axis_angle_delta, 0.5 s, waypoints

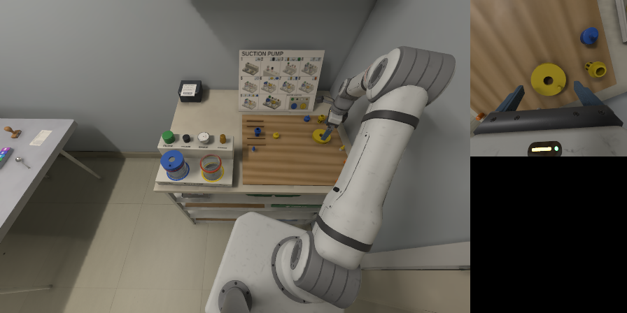R 673 -38 68, -1 0 -100, 100 -6 -1, 102. Base. Head 20 57. Camera -11 174 717, 51 19 -84, 35 -94 0

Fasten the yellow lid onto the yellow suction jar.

position: 0.0 0.1 -4.6; rotation: -0.04 0.07 1.00 0.5
base: 0.0 0.0 0.0
